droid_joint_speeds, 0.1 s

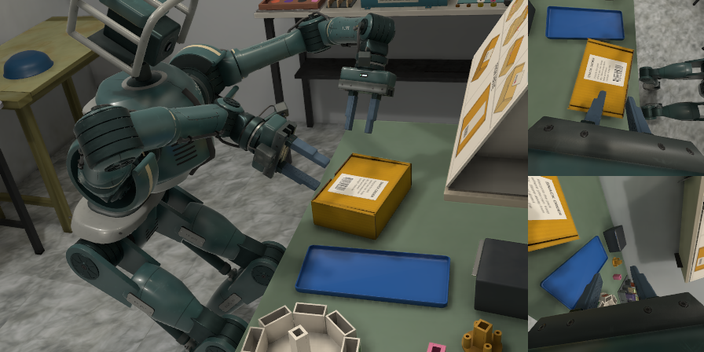R joints 139 36 -119 136 -125 84 22, 464 -155 927, 90 -16 -41, 41 -7 91, 50. L joints 100 37 -80 85 -57 85 -50, 484 84 893, -11 -54 -84, -98 20 0, 36. Torso joints 157. Base. Camera 783 -1037 1529, -37 76 -53, 93 35 -14

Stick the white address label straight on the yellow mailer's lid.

[-0.02, -0.01, -0.01, 0.00, -0.02, 0.00, 0.02, 0.54, 0.10, 0.28, 0.06, -0.17, 0.11, 0.37, -0.27, 0.68, 0.007, 0.000, 0.000, 0.00]
